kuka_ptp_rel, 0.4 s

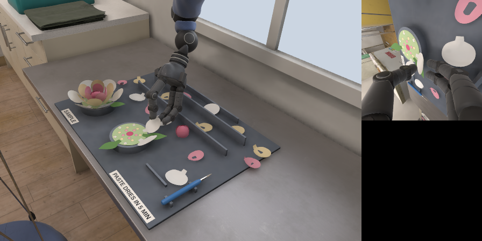R joints 81 41 -130 85 -80 24 146, 499 -442 75, -70 -6 -71, 69 -32 -66, 21, tips 0 -22 176, 15 21 178, -15 21 178. Torso joints 921. Base. Camera -132 -900 634, 69 41 -60, 53 -85 3

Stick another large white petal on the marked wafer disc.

PTP_REL {A1 5.18, A2 0.38, A3 -4.34, A4 3.84, A5 2.88, A6 1.86, A7 -5.96}
GRIP(23.8)
SET_thumb({thumb_x 0.0, thumb_y -2.0, thumb_z 0.1})
SET_index({index_x 0.0, index_y 1.2, index_z 0.0})
SET_middle({middle_x 0.0, middle_y 1.3, middle_z 0.0})
SET_torso({t1 1.6})
SET_base({forward 0.0, left -0.1, turn_left -0.05})
